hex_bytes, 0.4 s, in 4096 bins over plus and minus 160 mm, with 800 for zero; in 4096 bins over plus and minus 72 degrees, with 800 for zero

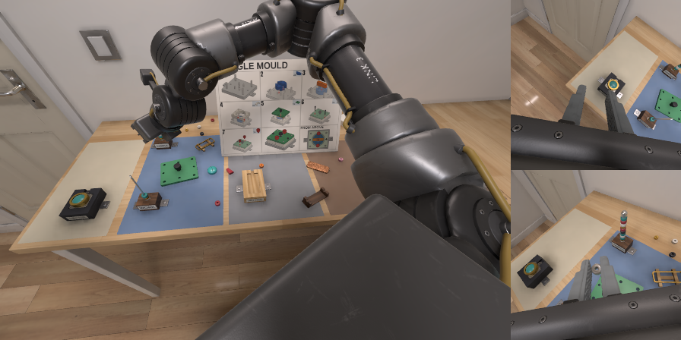R -276 314 421, -66 60 45, 57 0 82, 14. L -485 233 156, -39 73 56, 82 0 58, 30. Base. Head -35 48. Camera 490, 0 75 66, 100 0 0

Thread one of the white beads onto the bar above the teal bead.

6C43BD6D68A37A477BFEF800800800800800800BA4800800800800800
